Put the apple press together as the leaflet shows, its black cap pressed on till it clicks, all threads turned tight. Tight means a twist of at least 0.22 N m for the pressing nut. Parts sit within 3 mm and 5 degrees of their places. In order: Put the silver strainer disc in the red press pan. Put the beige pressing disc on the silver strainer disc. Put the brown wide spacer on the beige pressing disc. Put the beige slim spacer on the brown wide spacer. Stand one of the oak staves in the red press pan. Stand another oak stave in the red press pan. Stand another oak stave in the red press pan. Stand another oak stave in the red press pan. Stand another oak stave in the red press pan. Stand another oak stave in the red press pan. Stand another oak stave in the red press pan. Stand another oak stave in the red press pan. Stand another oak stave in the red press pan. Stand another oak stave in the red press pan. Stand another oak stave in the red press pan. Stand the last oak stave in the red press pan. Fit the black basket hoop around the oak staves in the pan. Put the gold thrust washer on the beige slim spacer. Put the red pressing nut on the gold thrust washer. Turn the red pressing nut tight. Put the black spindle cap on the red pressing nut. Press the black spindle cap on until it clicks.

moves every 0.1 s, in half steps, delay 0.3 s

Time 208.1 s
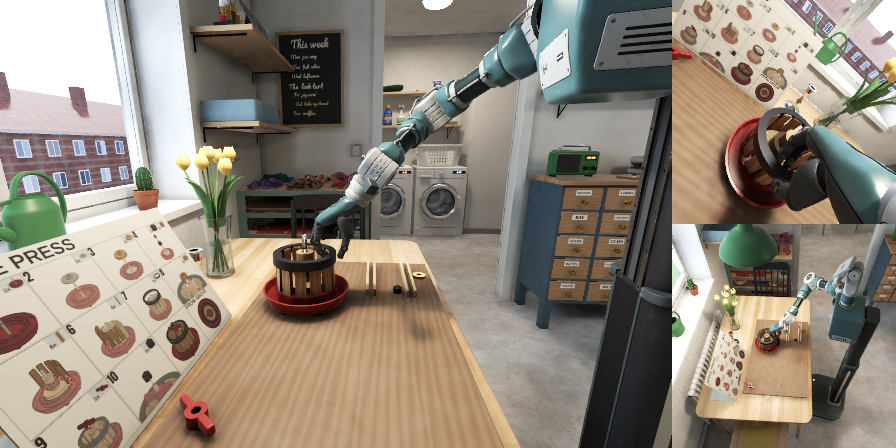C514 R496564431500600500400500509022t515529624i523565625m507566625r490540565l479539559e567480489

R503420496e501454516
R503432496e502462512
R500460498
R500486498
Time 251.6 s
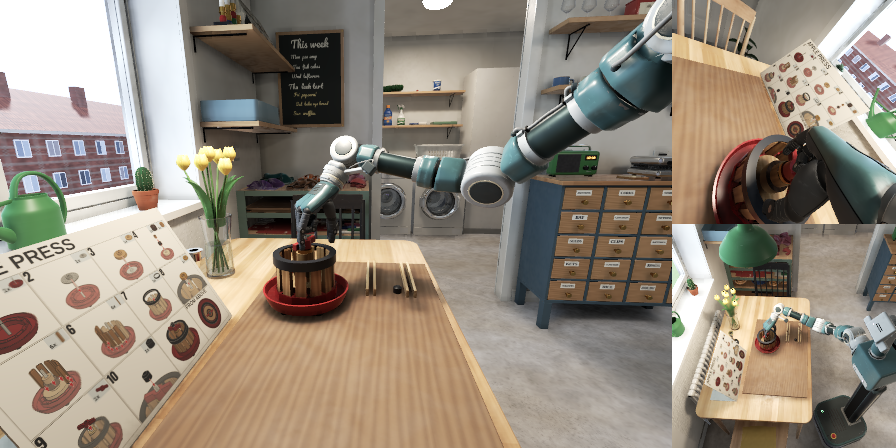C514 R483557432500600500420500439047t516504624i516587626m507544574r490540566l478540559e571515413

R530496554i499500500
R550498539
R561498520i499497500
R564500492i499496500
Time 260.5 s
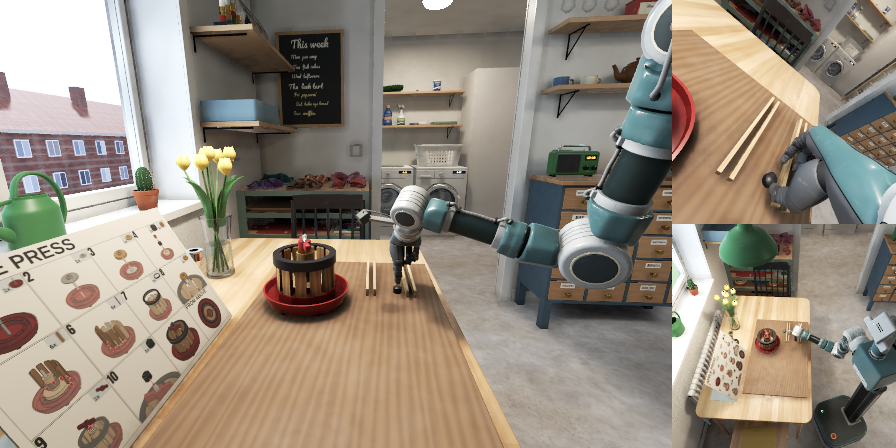C514 R537584443500600499513500599019t515523625i515570626m506544574r490540566l479539560e608548381

hold
hold
Rt500504500i500496500
Rt500506500i500494500
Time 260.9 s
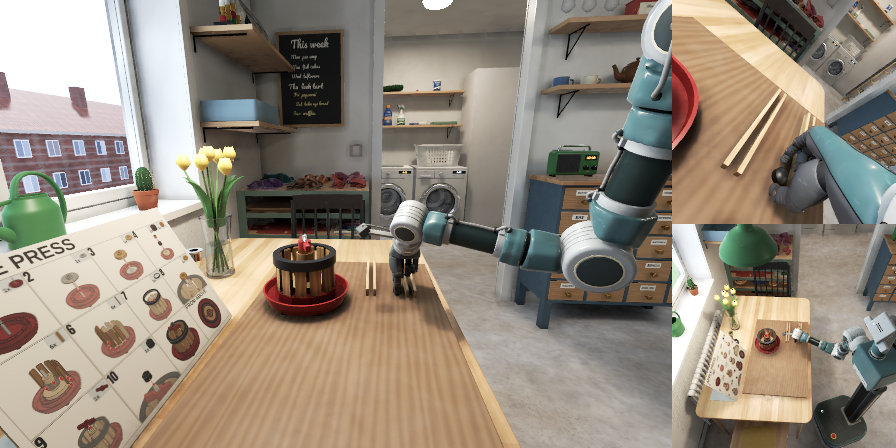C514 R537591442500600500513500599019t515523625i515570626m506544574r490540566l479539560e608549379

Rt500506500i500494500
Rt500506500i501493500
Rt500505500i501492500
R502502498t500504500i501492500
R502502498t500501499i500495498
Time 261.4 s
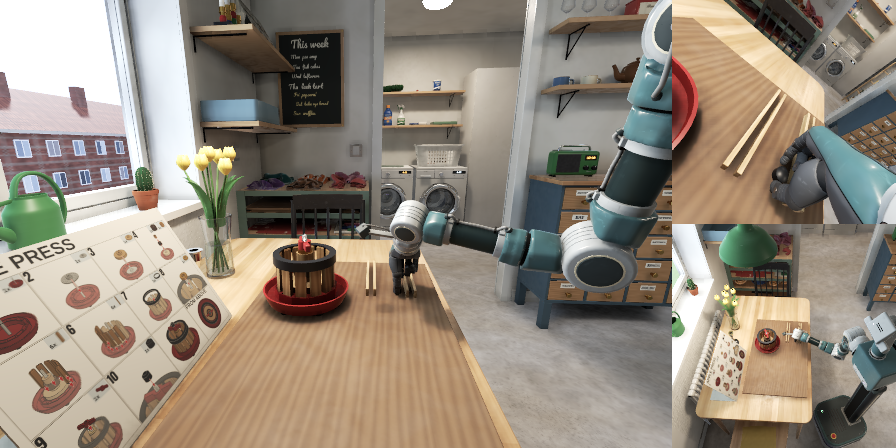C514 R537591442500600500513500599013t515528625i515567626m506544574r490540566l479539560e608549379

Rt500506498i501492497m500500499r500500499l500500499
Rt501511497i502488496m500500497r500500497l500500497
Rt501514496i502488496l501500497
R500496498m500500497r500500497
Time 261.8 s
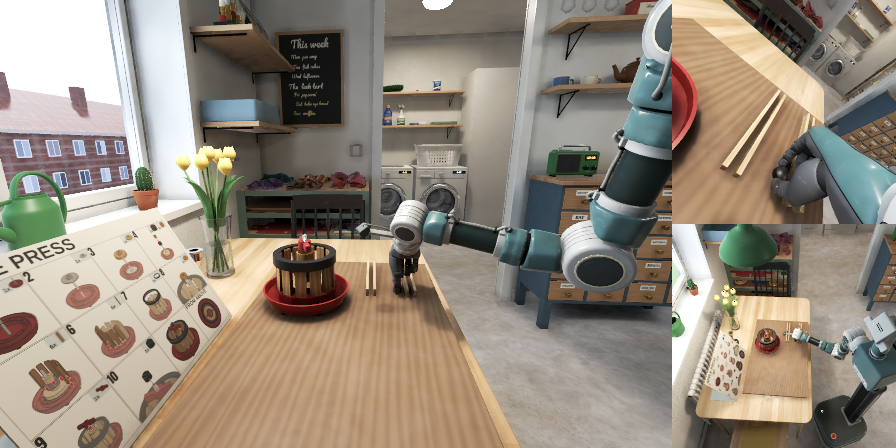C514 R537591443500600500513500599008t515530625i515563627m506544574r490540566l479539560e608549379

R500472498m500500497r500500497l501501498
R494444497t501511497m500500497l501501498
R472428495500492500500m500500497r500500497l500500498
R449424491500484500500m500500497r500500497l500500498e462486532
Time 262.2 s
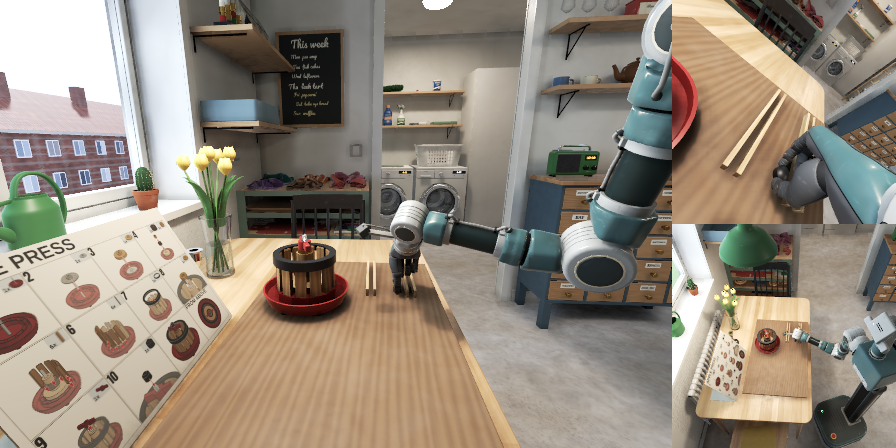C514 R537590442500600499513500599007t515531624i516562626m506544571r490540563l479539557e608549379

R429428488500480500500e449482536
R421436489500478500500t502512497m500500497r500501497l500501498e440480533
R417440488500478500500e436478530
R417438486500478500500m500500497l500501498
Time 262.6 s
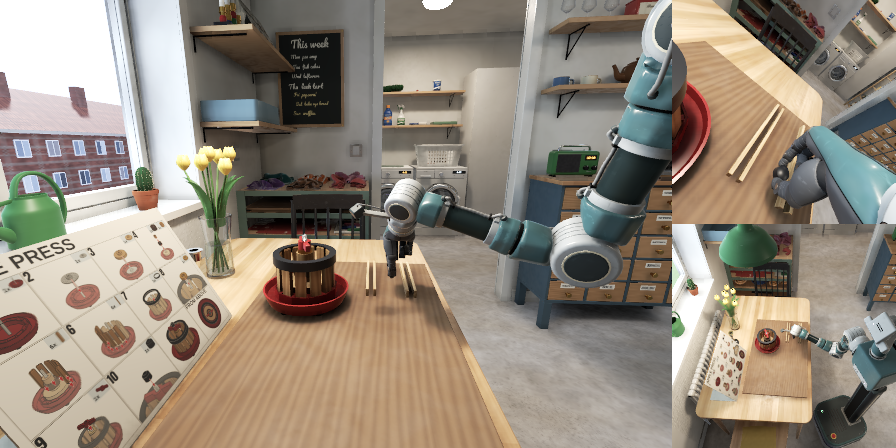C514 R531577442500600500507500600007t515531624i516562625m506544568r490540560l479540554e604547383

R417438486500478502500
R417440486500478502500m500501498r500501499l500501499
R417440486502478502500
R417438486500478502500
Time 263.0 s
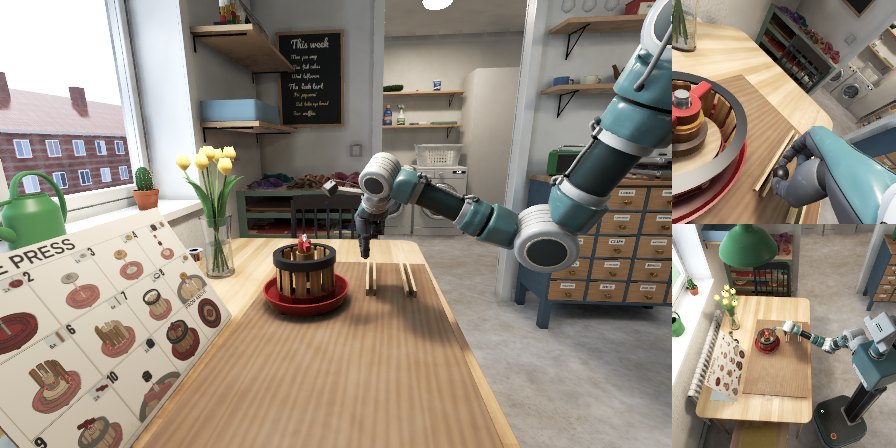C514 R513564439501600500491500600007t515531624i516562625m506544565r490541557l478541552e590543389

R419438487500478500500t501512496r499502499
R423442487500478500500
R439466490500482502500
R459488493500488502500
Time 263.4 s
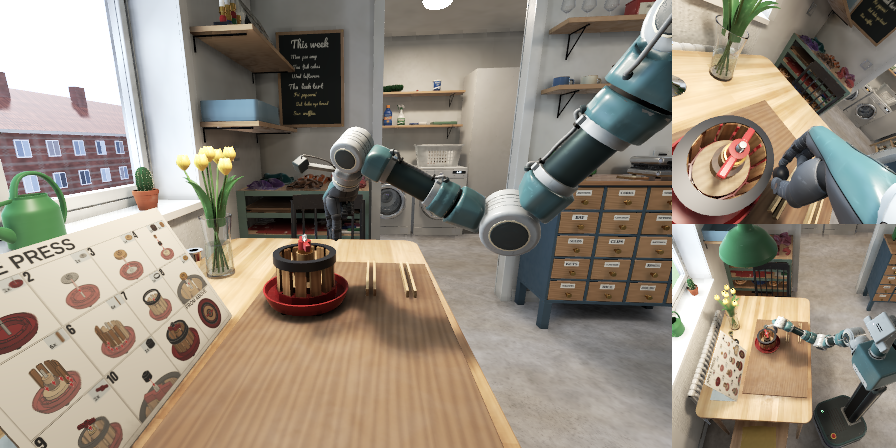C514 R494551436500600500475500597007t515531624i516562625m506545563r490542556l478542551e575536393

R481500495500492502500
R494498497
hold
hold
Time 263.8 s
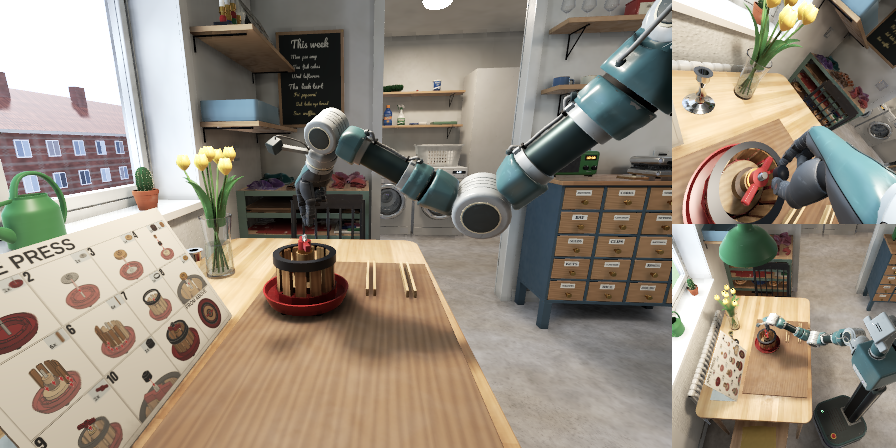C514 R480544435501600500462501592007t515531624i516562625m506545563r490543556l478542551e564528394

hold
hold
R502498498
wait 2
R500508490e502500502
R499516484
R500522488
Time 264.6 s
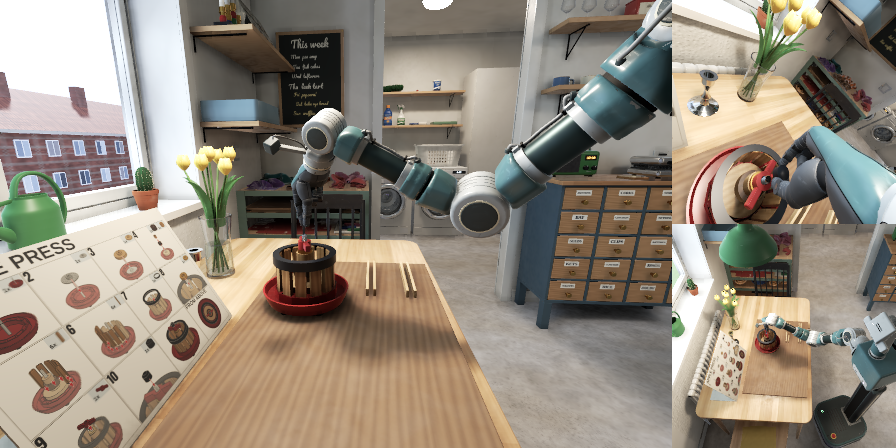C514 R479544434500600500461501592007t515531624i516562625m506545563r490543556l478542551e564528393

R501522494
R502520498
R502516498
R502510498
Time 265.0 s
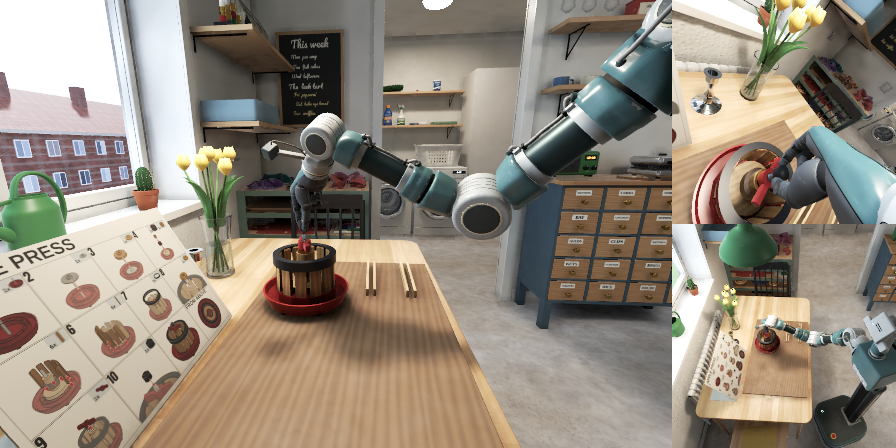C514 R479548432500600500461501592007t515531624i516562625m506545563r490543556l478542551e565530393

hold
hold
R502500498
hold
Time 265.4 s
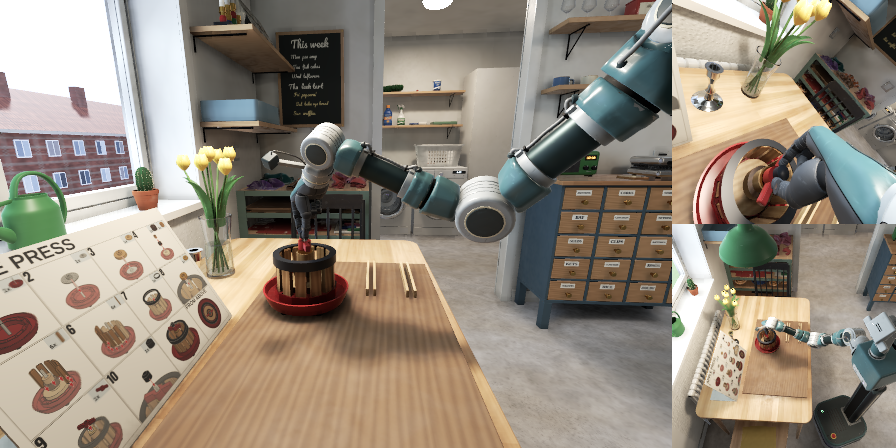C514 R479551432500600500461501592007t515531624i516562625m506545563r490543556l478542551e566530392

hold
hold
hold
Rt502509498i501492498
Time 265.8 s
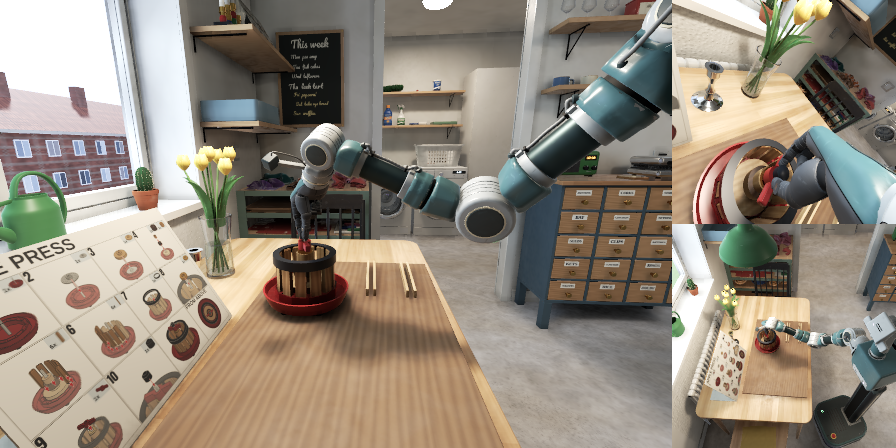C514 R479551432500600500461500592007t515531624i516562625m506545563r490543556l478542551e566530392

Rt500503499i500497499
Rt500499500i500501500
Rt500499500i500501500
Rt500498500i500502500
Rt500498500i500502500
Rt500496500i500503500
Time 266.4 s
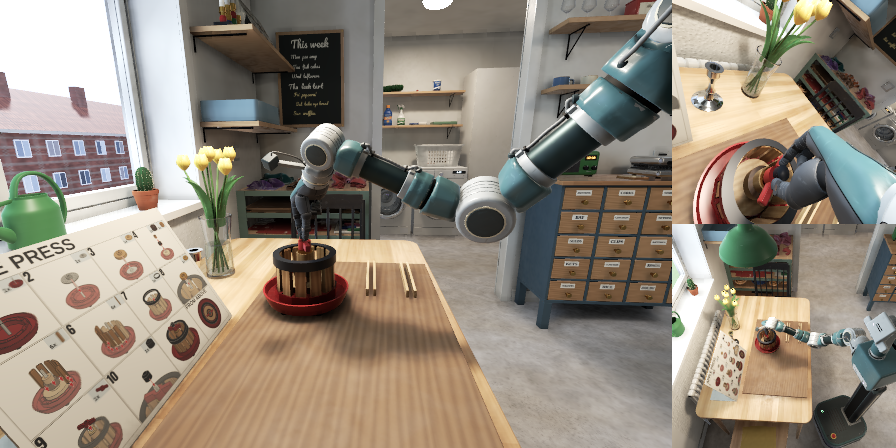C514 R478551432500600500461501592009t515530624i515563626m506545563r490543556l478542551e566530392

Rt500497500i500503500m500500502r500499502l500499501
Rm500499507r501497503l500500503
Rm500498507r500498506l500499504
R504496499m500499507r500499504l501497504
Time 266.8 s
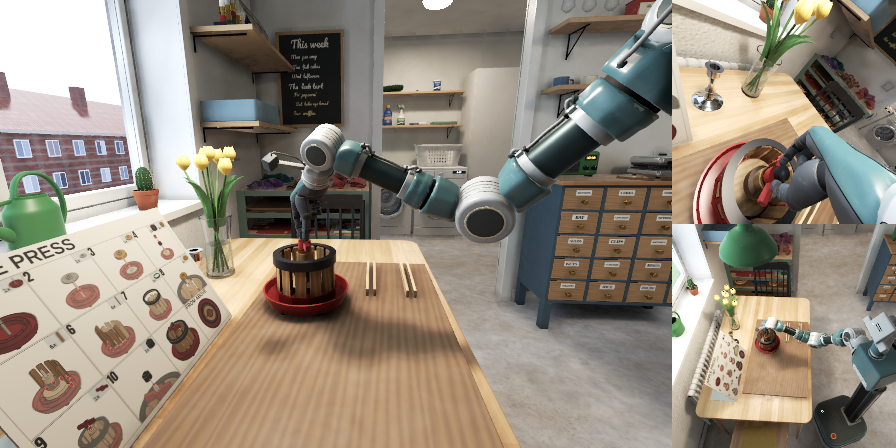C514 R478552432500600500461501592014t515526624i515567626m506545563r490543556l478542551e566530392

R504488501m500500505r500500503l501498505
R504478501m500500504r500501504
R504474501
R504476499r500500502l500500502
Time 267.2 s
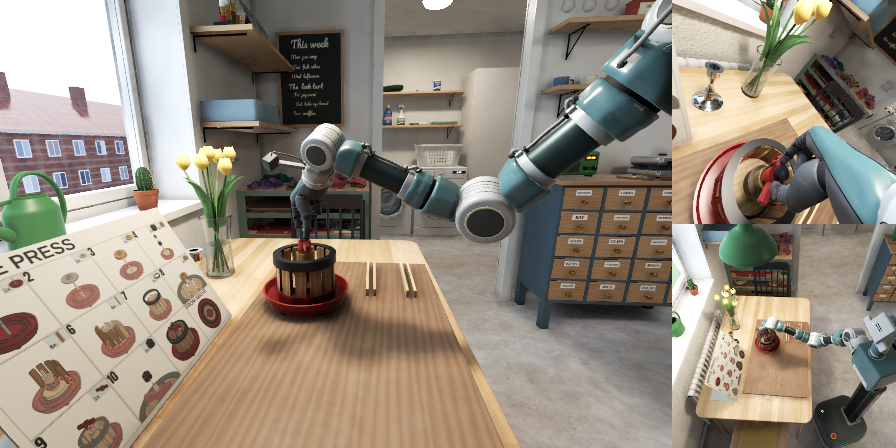C514 R479551432500600500461501592015t515526624i515568626m506543571r490541561l478539556e566530392

R504484499r500500502
Rr500499501
Rr500499501
Rt500502500i499497500
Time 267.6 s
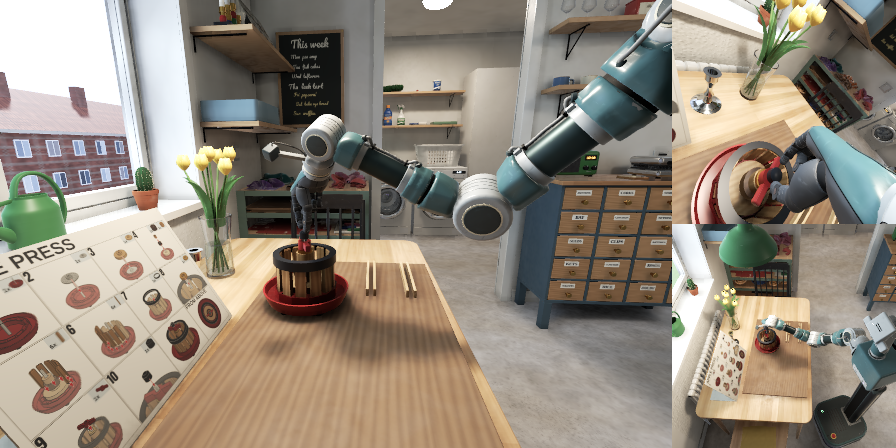C514 R479547433500600500461500592015t515526624i515568626m506543573r490541565l478539559e565529393

Rt500508500i500491500
Rt500504500i500494500
Rt501512497i502488496m500500499r500500499l501500499
Rt500501500i500497500m500500501r500500501l501500500
Rt500502501i500497501
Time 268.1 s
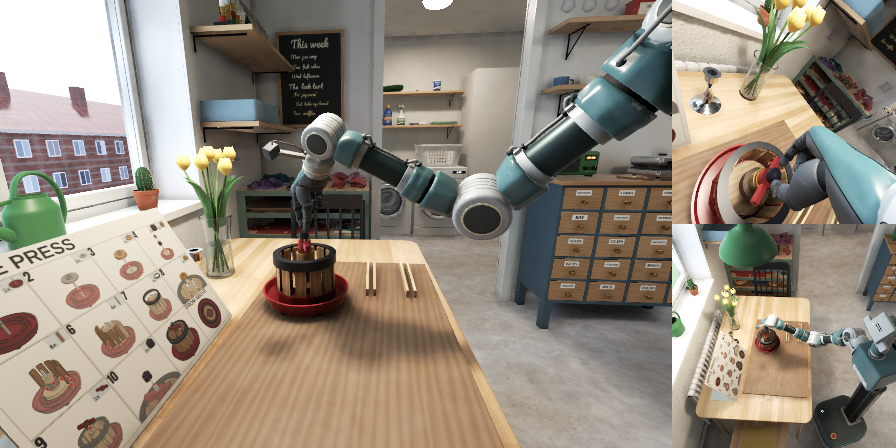C514 R479547433500600500461501592008t515530624i515563626m506543573r490540566l478539560e565529393

Rr500500501
Rt500503501i500499500
Rt501512496i502487495m500500499r500500499l500500499
R502506498t500502500i500500499m500501500r500501500l499500500
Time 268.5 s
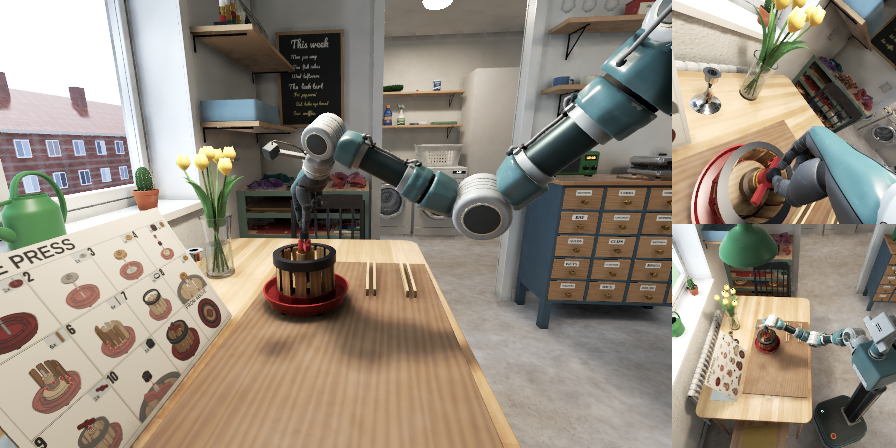C514 R479547433500600500461501592002t515534625i516558626m507543574r490540566l479539560e565529393

R502516498i500502501r500501500l500500501
R502520498r500500501l500500501
R504522499i500503501
R502530498i500501500
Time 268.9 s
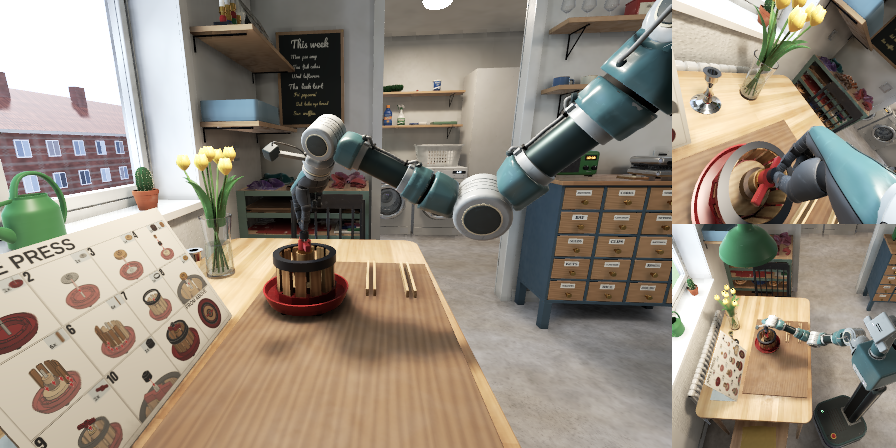C514 R479548433500600500461500592000t515539624i516554625m507544574r490541566l478539560e565530393

R502534498t500497501
R502534498r500500499
Rt500497501i499501500
Rt500496501
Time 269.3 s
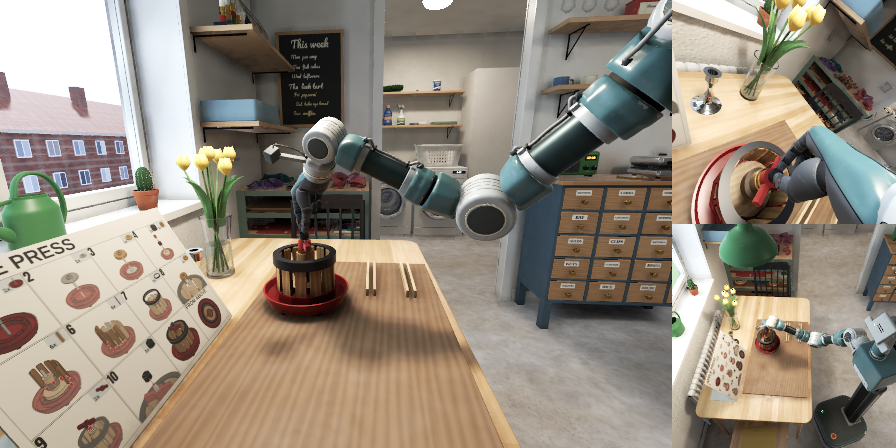C514 R479548433499600500461500592000t515538624i516556625m506544574r490540567l479539560e565530393

Rt501496501
R504530499i499502501
R502514498t501498501i500501501
R503498496t501500500i500499500m500500499l500500499
R503496496t501497501i500502500
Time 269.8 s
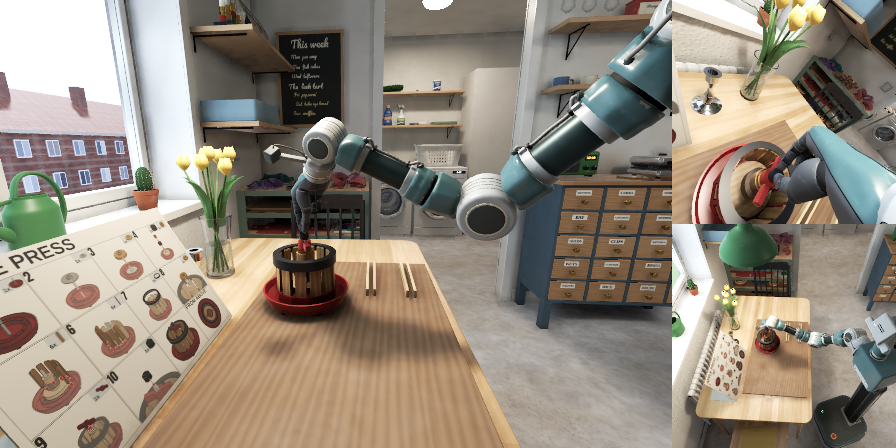C514 R479548433499600500461500592000t514537624i516556625m507544574r490540566l479539560e565530393

Rt500492501i499507500
R505498495502500500500t500489501i499511500m500499501
R505500495t500489500i499510500
hold
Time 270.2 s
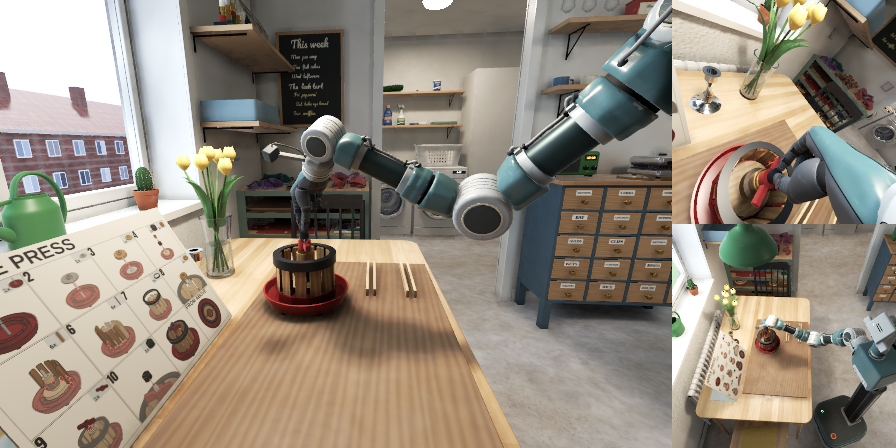C514 R479548433500600499461501592000t515537624i516557625m507544574r490540566l478539559e565529393

Rt500497500
hold
R502500498
R502514498t500501500
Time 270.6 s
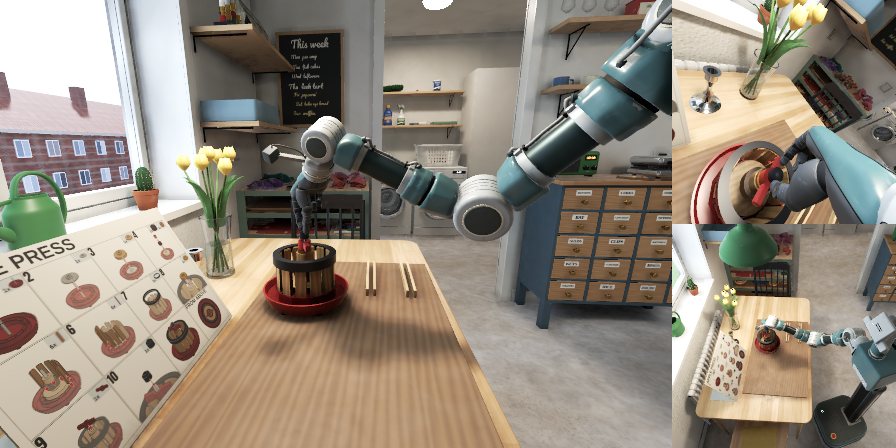C514 R479548433500600500461500592015t515526624i515567625m507543575r490540566l478539559e565530393

R502526498
R502518498
hold
R504498499
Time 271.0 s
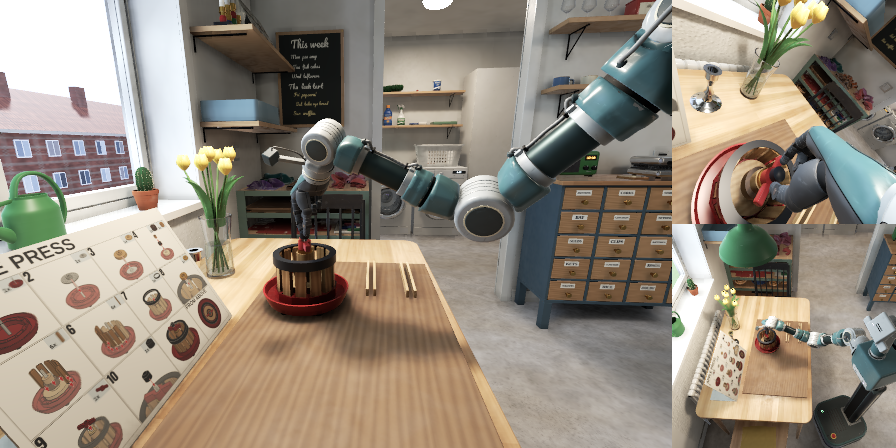C514 R479550433500600500461500592015t515525625i515568625m507543575r490540566l478539559e565530392

Rt500505500i500495500
hold
Rt500505500i500495500
Rt500501500i500499500
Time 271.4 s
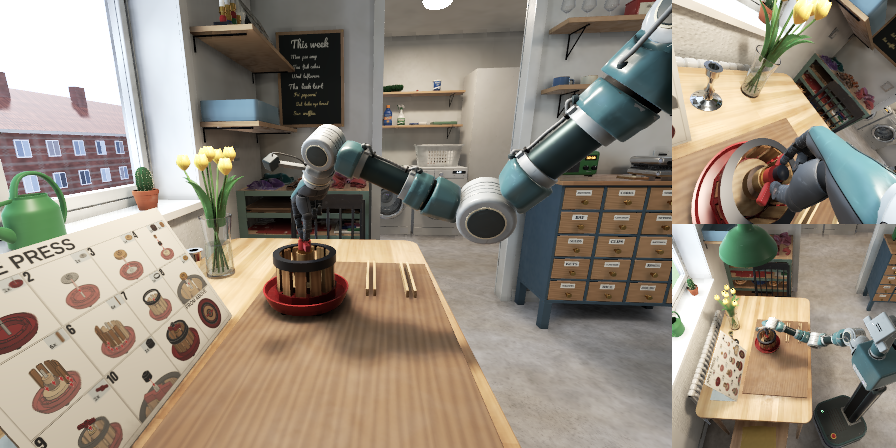C514 R479552433500600500461500592015t515526624i515568625m507543575r490540566l478539559e566531392

Rt500502499i501497499m500500498r500500499
Rm500500497r500500498l501500498
Rt500503499i500496499
R502494498m500500498r500501498l500501498
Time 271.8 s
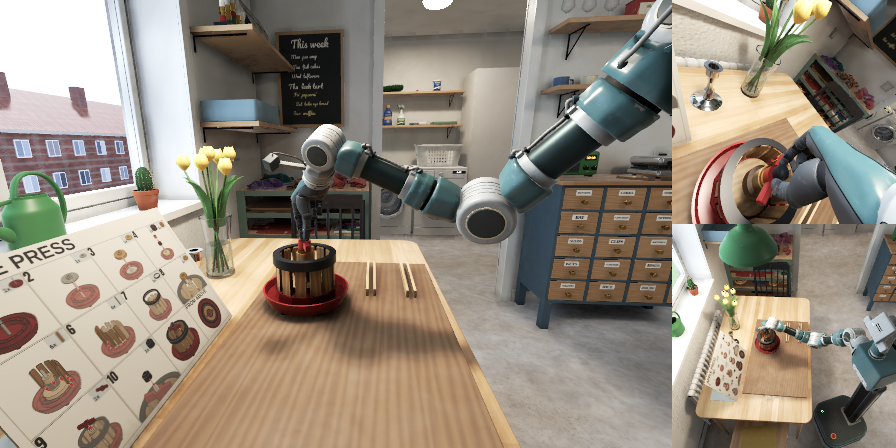C514 R479552433500600500461500592009t515530625i515564626m507543574r490540566l478539559e566531392

R502492498t500504500m500500498
R502492498
R502494498
R502494498
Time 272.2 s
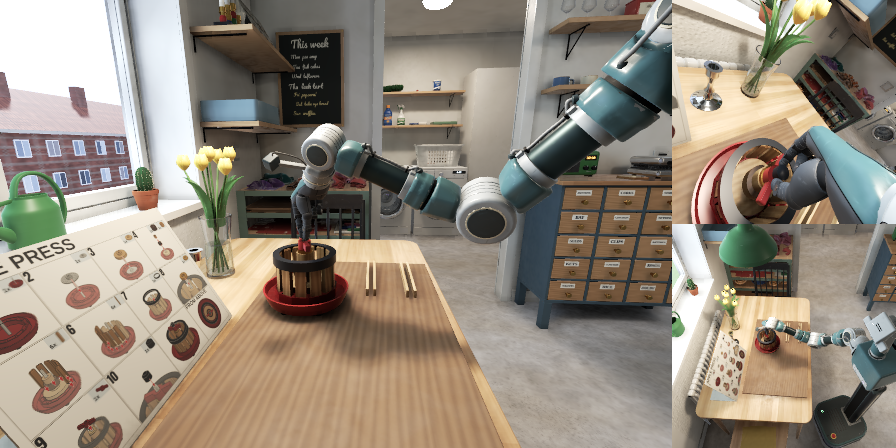C514 R479551433500600500461500592008t515530624i515563625m507543572r490541563l479539557e566531392

hold
hold
hold
hold
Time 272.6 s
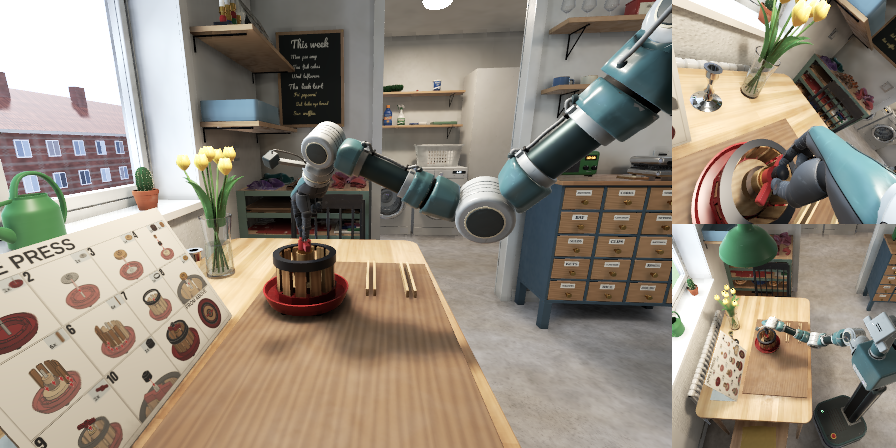C514 R479550433500600500461500592008t515531625i515563625m507543570r490541563l478540557e566530392

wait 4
R504498501
hold
hold
hold
Rt501507498i501494499r500500499l501500499
Rt501512496i501489497m500500497r500500497l501501498
R502490498i502489497
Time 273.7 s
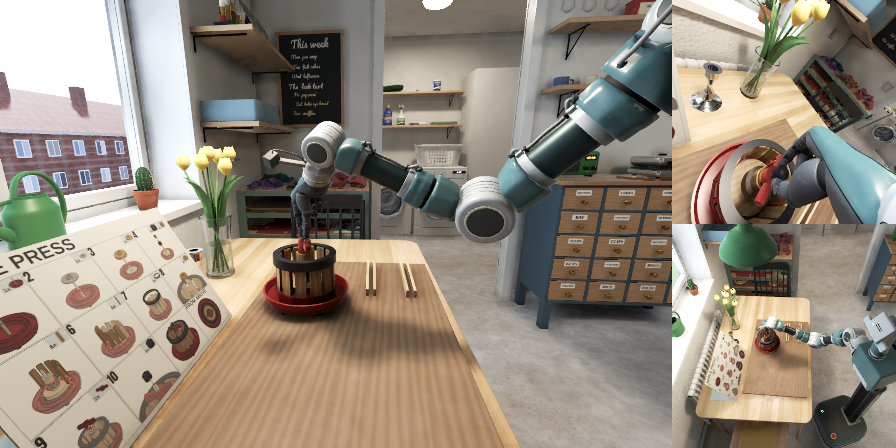C514 R479550433500600500461500592008t515530625i515563625m507543570r490541563l478540557e566530392

R502480498t501512496i502488496m500500497r500500497l500500498
R504474503t501512497m500500497r500500497l500500498
R505476507m500500497l500500498
R505482507m500500497r500501497l500501498
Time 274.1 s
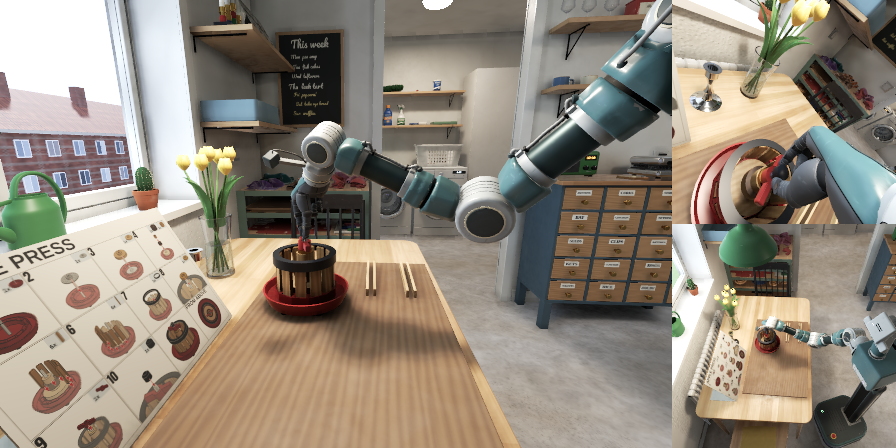C514 R479550433500600500461500592006t515532624i515562625m507543568r490541561l479541555e566530392

R505490505
R504494501m500501498l500501498
Rr499501499
hold
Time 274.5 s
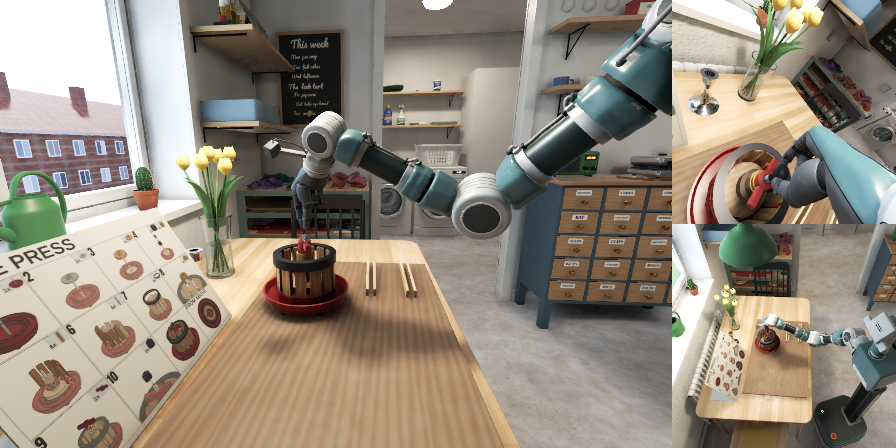C514 R479545434500600500461500592006t515531624i515562625m507543565r490541558l479541553e565529393

hold
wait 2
R501506492
R500516488
R502522490
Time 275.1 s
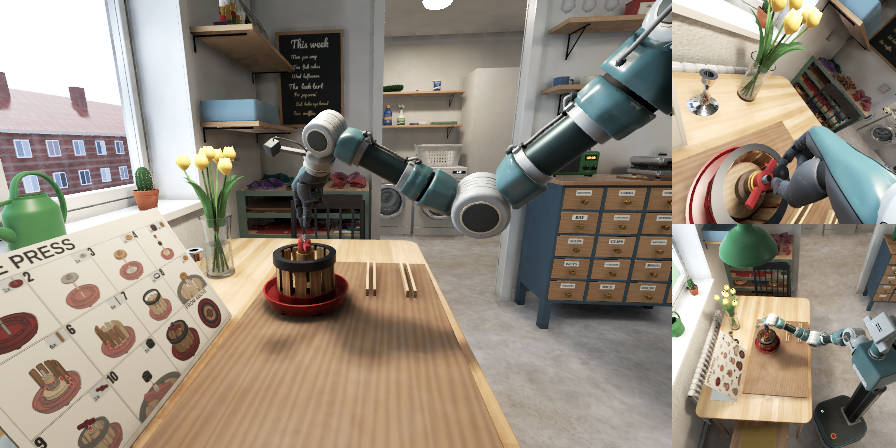C514 R479545434500600500461500592007t515531624i515562625m507544563r490542556l478542551e565529394

R503522494
R502520498
R502516498
R502508498
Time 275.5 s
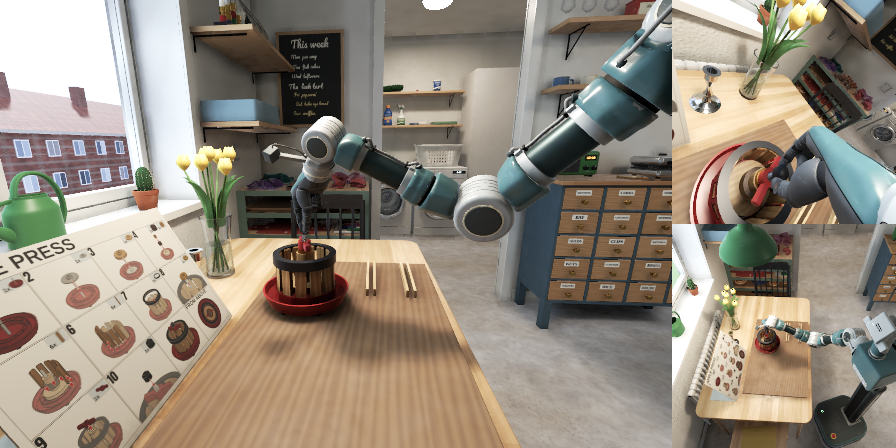C514 R479549433500600500461500592007t515531624i515562625m507544563r490542556l478542551e566530392

R502502498
R502500498
hold
hold
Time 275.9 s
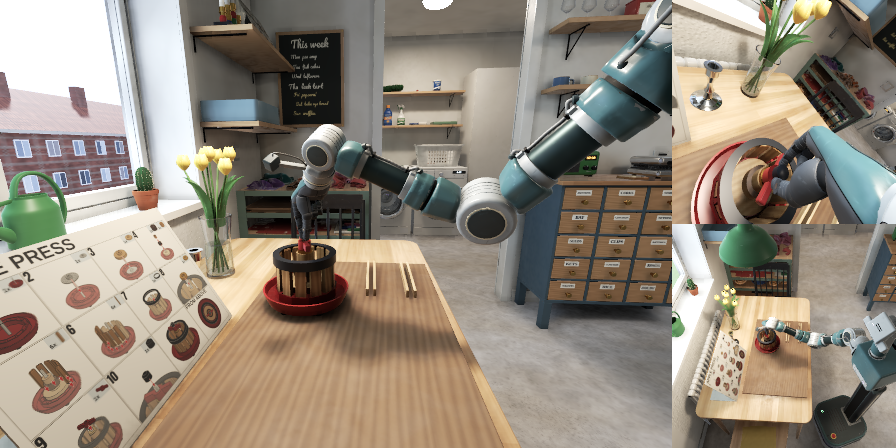C514 R479552433500600500461500592007t515531624i515562625m507544563r490542556l478542551e566531392

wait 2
Rt501506499i501494499
Rt501500500i500499500
Rt500499500i500501500
Rt500499500i500502500
